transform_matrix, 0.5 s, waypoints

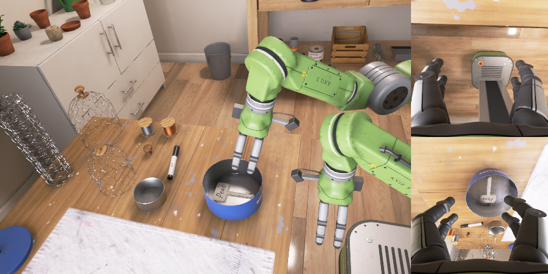R 562 79 146, 23 0 -97, -1 100 0, 89, tips 18 -52 146, 18 53 146, -18 53 147, -18 -53 147. L 361 144 37, 0 0 -100, 0 -100 0, 126, tips 18 74 147, 18 -74 147, -18 -74 147, -18 74 147. Camera 436 575 672, 31 -68 -67, -94 -29 -15
right matrix: -0.974 -0.008 0.225 0.562 -0.008 1.000 0.001 0.079 -0.225 0.000 -0.974 0.146; gripper: 0.089; thumb: 0.018 -0.052 0.146; index: 0.018 0.053 0.146; middle: -0.018 0.053 0.147; ring: -0.018 -0.053 0.147
left matrix: 1.000 -0.001 -0.001 0.361 -0.001 -1.000 -0.001 0.144 -0.001 0.001 -1.000 0.037; gripper: 0.126; thumb: 0.018 0.074 0.147; index: 0.018 -0.074 0.147; middle: -0.018 -0.074 0.147; ring: -0.018 0.074 0.147

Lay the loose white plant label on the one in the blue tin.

done
